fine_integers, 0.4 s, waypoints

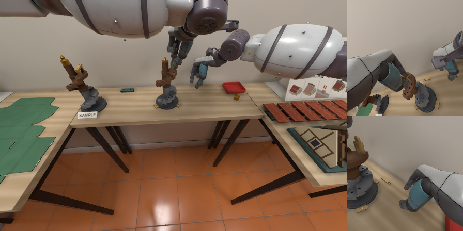R 827 -159 74, -7 25 -97, 97 26 0, 22, tips 21 28 153, 23 88 155, 9 54 93. L 744 -43 225, 22 19 -96, -93 -26 -27, 0, tips 21 -45 153, 24 -72 154, 9 -55 79. Base. Camera 256 -6 432, 68 -4 -73, -6 -100 0
82711,-15911,7378,-17802,-23195,-2378,2227,2090,2849,15289,2252,8842,15478,874,5389,9315,74419,-4256,22549,-22900,17010,-1020,0,2134,-4509,15284,2415,-7228,15429,903,-5511,7904,0,0,0

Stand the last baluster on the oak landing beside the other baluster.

82647,-15970,7299,-17975,-23137,-2340,2242,2103,2909,15292,2228,8786,15442,871,5449,9258,74419,-4256,22349,-22871,17044,-949,69,2211,-5225,15064,2490,-6624,15211,903,-5512,7892,5,0,1
